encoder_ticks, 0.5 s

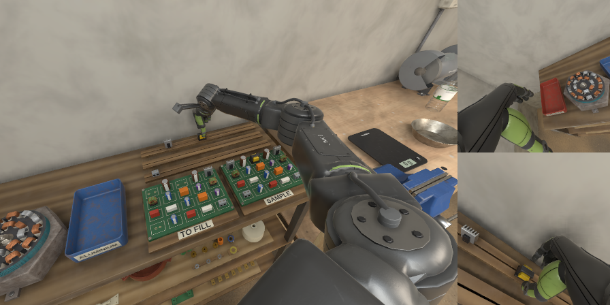R joints 74 47 -77 60 57 -54 39, 659 -411 45, 0 0 -100, 95 -32 0, 27, tips 15 18 124, 15 76 126, 6 44 74, -10 41 66, -22 40 59. L joints -10 119 26 104 105 -63 28, 461 371 330, 0 0 -100, -100 0 0, 96, tips 15 12 123, 21 -106 124, 4 -106 125, -13 -107 122, -28 -104 102. Torso joints 434. Base. Head -42 43. Camera 85 -55 545, 54 -48 -69, -66 -75 0
2886,2580,1171,2734,2698,1429,2497,27,15,18,124,15,76,126,6,44,74,-10,41,66,-22,40,59,1938,3397,2346,3235,3237,1333,2370,96,15,12,123,21,-106,124,4,-106,125,-13,-107,122,-28,-104,102,434,0,0,2048,1576,2541

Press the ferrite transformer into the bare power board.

2884,2579,1170,2737,2696,1428,2499,27,15,18,124,15,76,126,6,44,74,-10,40,65,-21,40,58,1937,3397,2346,3234,3237,1333,2370,96,15,12,123,21,-106,124,4,-106,125,-13,-107,122,-28,-104,102,433,0,0,2048,1576,2540
